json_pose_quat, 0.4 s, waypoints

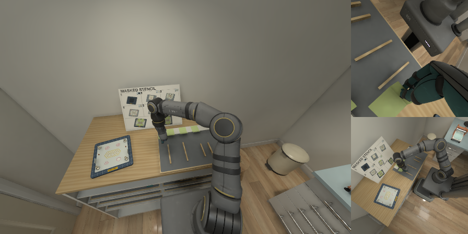R 438 143 121, 39 4 -92, -92 -10 -39, 0, tips 13 35 104, 18 44 105, 3 44 105. Base. Camera 22 145 660, 73 -13 -68, -17 -99 0
{"arm": {"position": [0.438, 0.143, 0.121], "rotation": [0.146, -0.729, 0.656, -0.133], "gripper": 0.000, "thumb": [0.013, 0.035, 0.104], "index": [0.018, 0.044, 0.105], "middle": [0.003, 0.044, 0.105]}, "base": [0.000, 0.000, 0.000]}

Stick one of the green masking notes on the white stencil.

{"arm": {"position": [0.404, 0.295, 0.100], "rotation": [0.158, -0.742, 0.637, -0.134], "thumb": [0.013, 0.040, 0.103], "index": [0.017, 0.039, 0.103], "middle": [0.003, 0.042, 0.104]}}
